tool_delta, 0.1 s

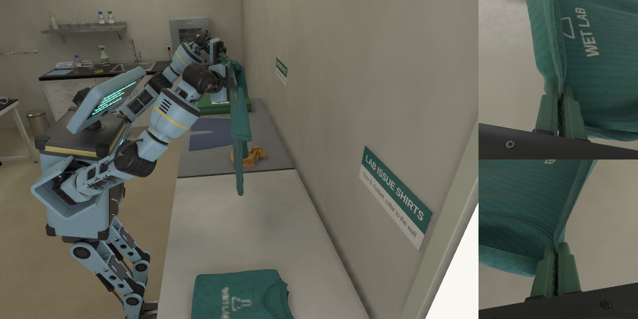R -27 311 1035, 46 39 80, -3 -89 45, 3. L -58 309 1432, 60 37 -71, -11 92 38, 4. Base. Camera 1042, -2 50 87, 100 3 0

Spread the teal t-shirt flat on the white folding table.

R497510493500500500501 L497489492500499500499
